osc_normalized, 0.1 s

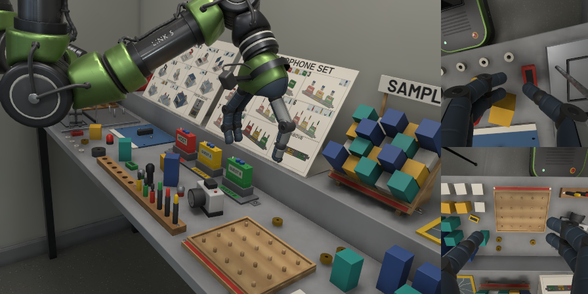R 329 -397 272, 0 0 -100, -10 99 0, 83, tips 0 -50 145, 12 50 147, -12 50 147. L 299 466 59, -2 -7 -100, 30 95 -8, 20, tips 0 19 145, 12 -19 147, -12 -18 147. Base. Camera -111 -848 501, 59 73 -36, 79 -60 8

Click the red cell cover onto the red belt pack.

[0.000, 0.000, 0.000, 0.000, 0.000, 0.000, -0.32, 0.000, 0.000, 0.000, 0.000, 0.000, 0.000, 0.000, 0.000, 0.000, 0.000, 0.000, 0.000, 0.000, 0.000, 0.000, 0.67, 0.000, 0.000, 0.000, 0.000, 0.000, 0.000, 0.000, 0.000, 0.000, 0.000, 0.000, 0.000]
